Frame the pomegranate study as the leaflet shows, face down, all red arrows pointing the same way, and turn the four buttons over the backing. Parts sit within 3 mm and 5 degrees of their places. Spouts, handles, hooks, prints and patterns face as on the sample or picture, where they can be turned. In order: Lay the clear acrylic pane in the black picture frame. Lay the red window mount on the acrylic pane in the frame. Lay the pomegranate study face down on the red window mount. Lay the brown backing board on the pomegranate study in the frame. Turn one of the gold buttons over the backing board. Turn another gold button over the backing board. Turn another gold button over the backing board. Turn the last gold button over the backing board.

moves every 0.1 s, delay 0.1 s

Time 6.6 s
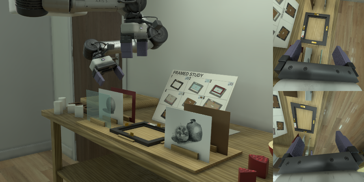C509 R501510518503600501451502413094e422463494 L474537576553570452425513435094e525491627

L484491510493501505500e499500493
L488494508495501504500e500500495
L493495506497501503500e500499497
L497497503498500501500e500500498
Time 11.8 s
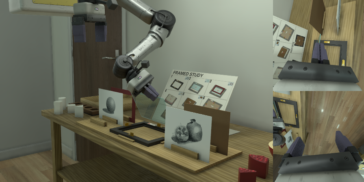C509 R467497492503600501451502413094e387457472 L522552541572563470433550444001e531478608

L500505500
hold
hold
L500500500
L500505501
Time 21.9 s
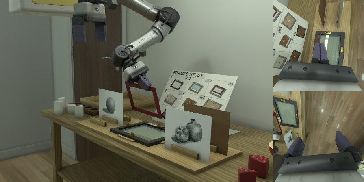C509 R467497492503600501451502413094e387457472 L517545554566566464430539441001e536473617

L512515468507500494500
L507515481504500496500
L503515491502500498500
L501512499
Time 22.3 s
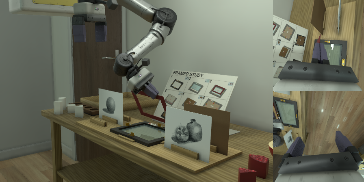C509 R467497492503600501451502413094e387457472 L522551541572563470433549444001e532476607

L500507501
L500503500
hold
hold
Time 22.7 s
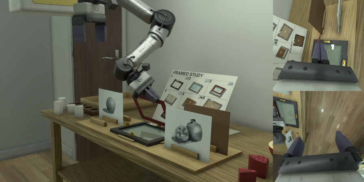C509 R467497492503600501451502413094e387457472 L522554541572563470433550444001e531477606

hold
L500505501
L501510501
L501511501
L501509500
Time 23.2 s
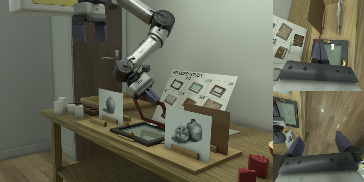C509 R467497492503600501451502413094e387457472 L523556542572563470433550444001e530479606

L502505498500501499500
L503502497
L502500499499501499500
L500500502498501499500
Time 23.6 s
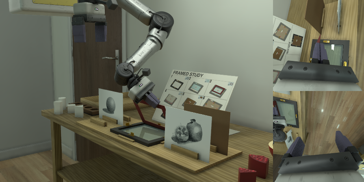C509 R467497492503600501451502413094e387457472 L523558541572562469433550445001e530479606

L498501504497502498500
L498501505497502498500
L500501505498502498500
L502500504500501499535
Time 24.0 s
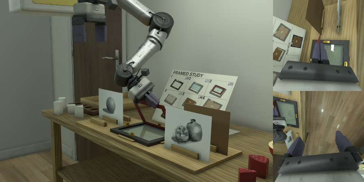C509 R467497492503600501451502413094e387457472 L523558542573559465433550445001e530480608

L502500503500501500500
hold
hold
hold
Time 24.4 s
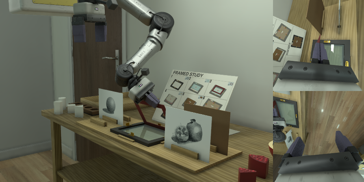C509 R467497492503600501451502413094e387457472 L523558543572559464433550445009e531480609

hold
hold
hold
L500500499
